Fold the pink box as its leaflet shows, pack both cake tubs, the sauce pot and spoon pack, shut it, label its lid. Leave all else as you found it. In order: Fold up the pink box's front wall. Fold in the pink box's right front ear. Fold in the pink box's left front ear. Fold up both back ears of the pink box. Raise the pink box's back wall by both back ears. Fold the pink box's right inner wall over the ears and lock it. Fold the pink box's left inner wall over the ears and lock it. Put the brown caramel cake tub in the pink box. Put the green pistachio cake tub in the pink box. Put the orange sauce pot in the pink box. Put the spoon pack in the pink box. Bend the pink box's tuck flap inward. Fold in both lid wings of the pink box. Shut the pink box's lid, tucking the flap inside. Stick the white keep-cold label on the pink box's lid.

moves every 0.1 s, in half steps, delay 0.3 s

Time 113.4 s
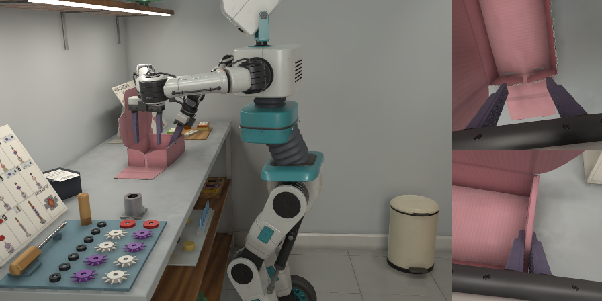C515 R435627737454588508518500598009e503543793 L423604675495600501598505482078e445544602

R512502496500506500500 L504502452501436496500e514496458
R510502497500504500500e497502497 L501502453501436496500
R510502497500504500500 L495506457500438496500
R512502496500506500500 L489512463501438496503
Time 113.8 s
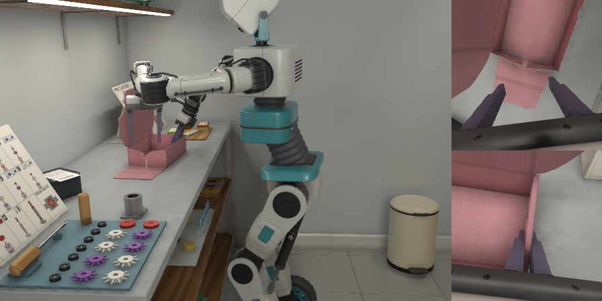C515 R438627737454588510521500598009e503543793 L423603666497600500596503527088e447544594

R512502496500506500500 L479524470501438496500
R512502496500506500500 L470530478503440497500
R511502498500506500500 L463536484503440497500
R511502498500504500500 L463536486503446497500
